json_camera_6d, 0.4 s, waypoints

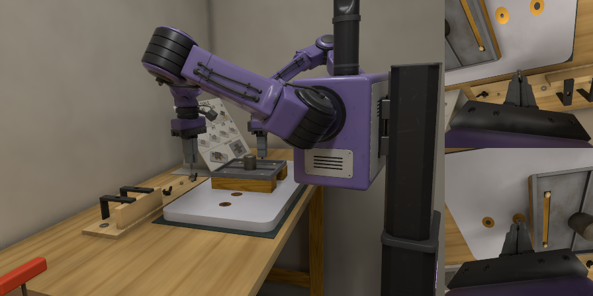R 139 19 1258, 5 98 19, -34 20 -92, 6. L -93 32 1073, 5 98 19, -73 17 -67, 6. Base. Camera 363, -6 -98 -20
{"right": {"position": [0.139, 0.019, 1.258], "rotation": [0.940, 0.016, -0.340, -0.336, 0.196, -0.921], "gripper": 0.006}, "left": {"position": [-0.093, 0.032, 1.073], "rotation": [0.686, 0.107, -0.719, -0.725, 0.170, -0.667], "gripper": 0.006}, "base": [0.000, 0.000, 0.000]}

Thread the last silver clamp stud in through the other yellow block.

{"right": {"position": [0.137, 0.019, 1.258], "rotation": [0.135, 0.184, -0.974, -0.990, 0.076, -0.123], "gripper": 0.000}, "left": {"position": [-0.014, 0.034, 1.045], "rotation": [0.998, -0.068, 0.015, 0.028, 0.192, -0.981], "gripper": 0.000}, "base": [0.000, 0.000, 0.000]}
